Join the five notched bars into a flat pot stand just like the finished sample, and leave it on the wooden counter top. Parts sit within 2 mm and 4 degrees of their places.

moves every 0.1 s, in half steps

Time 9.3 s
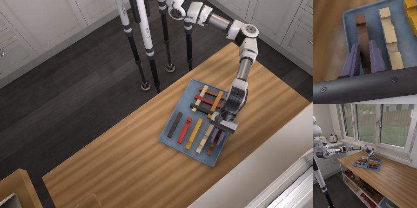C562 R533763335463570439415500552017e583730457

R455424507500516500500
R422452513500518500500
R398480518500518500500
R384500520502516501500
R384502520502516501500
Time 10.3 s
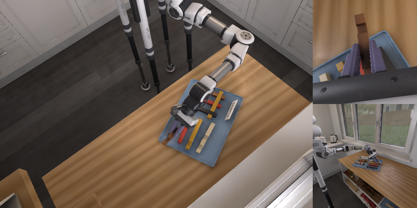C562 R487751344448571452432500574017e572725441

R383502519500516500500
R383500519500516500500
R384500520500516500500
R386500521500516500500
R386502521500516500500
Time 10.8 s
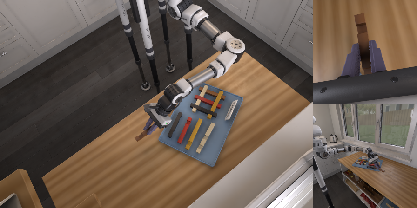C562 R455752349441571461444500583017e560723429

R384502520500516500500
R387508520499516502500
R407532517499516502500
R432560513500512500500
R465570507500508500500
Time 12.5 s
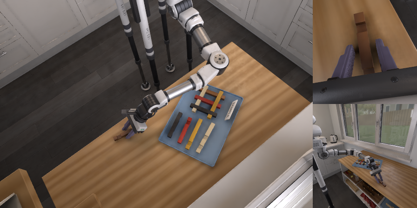C562 R429769354435570470458500591038e543732420

hold
R500482500
R501454498500498500500
R508426499502496501500
R521414498502492501500
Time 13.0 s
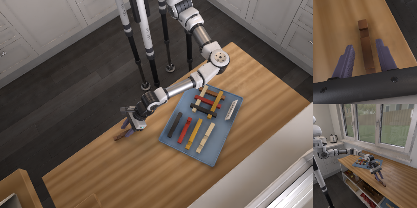C562 R429761354436570469457500590038e544727419

R548426495502486501500
R580460496502482501500
R604490496503480502500
R614502496503482502500
R614502496503482502500
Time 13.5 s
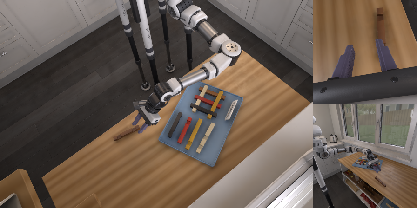C562 R449752353440570461444497583038e558723427

R614502496502484501500
R614502496502484501500
R614502496503482502500
R614502496503482502500
R614502496503482502500
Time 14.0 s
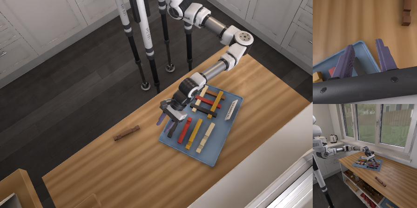C562 R478752352445569454432495573038e574725442

R615502494502482501500
R615504494502482501500e537518558
R615504494502484501500e532516555
R614504496503484502500
R610506495503484502500
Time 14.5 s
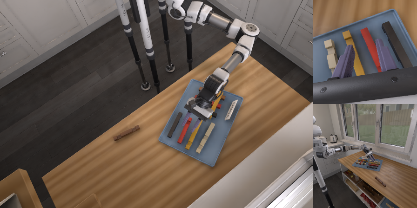C562 R507753351451569447422492562038e583728457

R601514496502484501500
R586526498502486501500
R567534499502490501500
R546532498502494501500
R528524498500496500500
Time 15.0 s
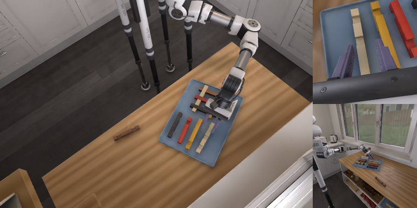C562 R527759350455569444416490554038e586732466

R516514499
hold
hold
hold
hold
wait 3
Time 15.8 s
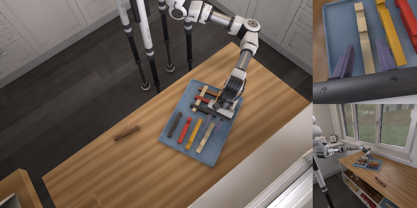C562 R529760350456569443416490553038e587733467

R491518489494500491500
R485536479490500483500
R484536484491500486500
R495520494
R500508500
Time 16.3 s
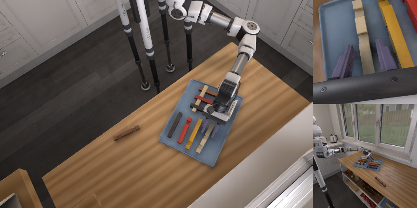C562 R526766347462570439415500553038e586734465

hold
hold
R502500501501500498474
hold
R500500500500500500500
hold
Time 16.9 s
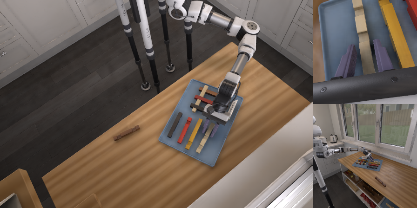C562 R526767347462570439415500553024e586734465

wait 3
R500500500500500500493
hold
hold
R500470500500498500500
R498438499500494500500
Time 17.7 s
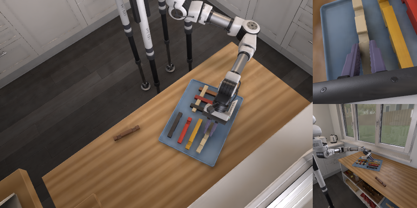C562 R527763347462570439415500552017e586733465

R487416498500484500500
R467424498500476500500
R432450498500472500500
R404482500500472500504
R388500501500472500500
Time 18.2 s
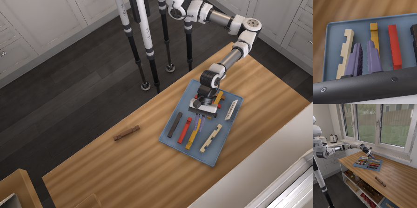C562 R515751347474570433407500536010e584723457

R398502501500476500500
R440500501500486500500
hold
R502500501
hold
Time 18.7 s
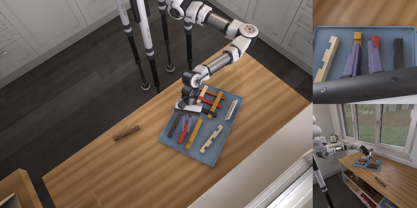C562 R501751347482570431403500525012e578722448

hold
R520502500502510501526
R544504500502520504500
R566506501503530507500
R575506502504536508500
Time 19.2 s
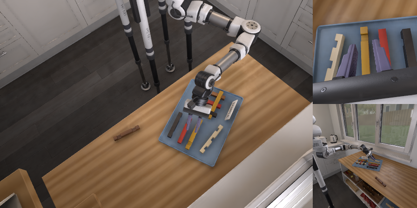C562 R510752347470571436408497540035e582723454

R578506502504538508500
R578506502503538507500
R572512503503534507500
R568520502501526506500
R558532502502518504500
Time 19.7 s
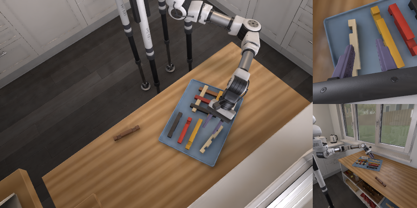C562 R529755348450569448423491563038e586729463

R550534502
R536528501500504500500
R522520501
R510510500
hold
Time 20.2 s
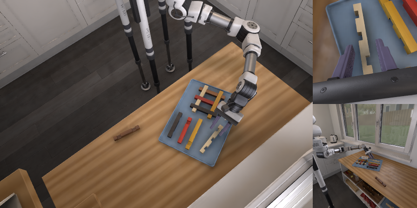C562 R535760348448569450425490565038e585734464

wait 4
R501500498
hold
hold
R500500500
hold
hold
R493520490494502491500
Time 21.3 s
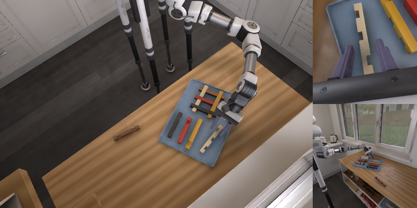C562 R536760348448569450425491565038e585733464

R487538481489502485500
R487538483489500487500
R496522492
hold
hold
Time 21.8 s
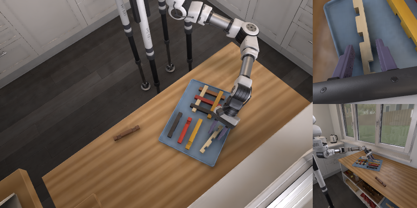C562 R534766345453570446425500566038e585735463

hold
R500502500500500500474
hold
hold
hold
hold
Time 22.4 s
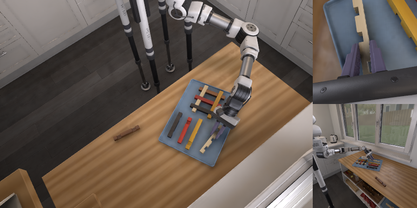C562 R534767345453570446425500566017e584736463

hold
R500500500500500500493
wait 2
R500470500
R499440502
R486418509
R466422523
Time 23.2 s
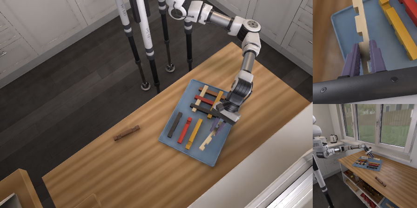C562 R532755346453570446425500566017e586730463

R444448541
R423480556e510490520
R410500563e507502517
R407502564
R407502564
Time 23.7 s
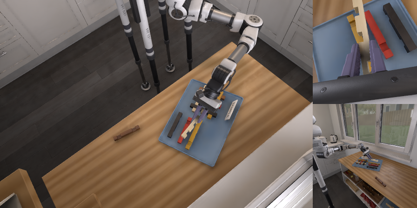C562 R512751360453570446424500565017e588727467

R408502567
R408502567
R409502565
R407502564
R411508562
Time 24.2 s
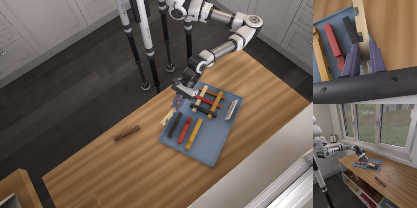C562 R489752377453570446424500566017e587725464

R427534551
R446560537
R470570521
R489562509
R499548502
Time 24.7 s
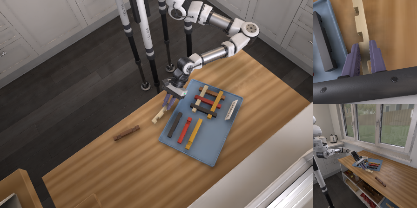C562 R479765383453570446425500566017e584733461

R502532501
R502518501
hold
hold
R500504500500500500515
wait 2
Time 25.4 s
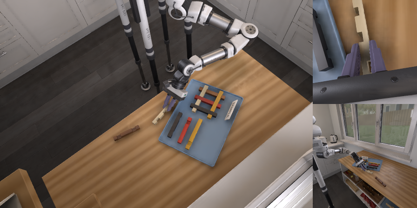C562 R480768384453569446425500566017e584736463

hold
hold
hold
R501494498
R498472496501500498500
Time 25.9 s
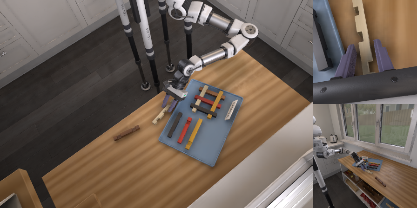C562 R480768383453570446425500566032e584736463

R496450495504500498500
R493460493513500489500
R494486491522500479500
R491504489529500474500
R491506489531500473500
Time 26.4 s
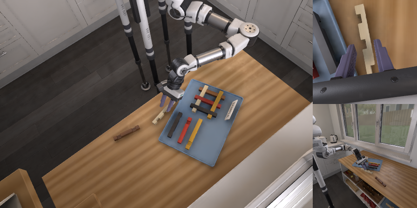C562 R478762381464583458425500566032e580722450

R489504487531500473500
R489504487531500473500
R488504489530500472500
R490504490529500474500
R490502490528500475500
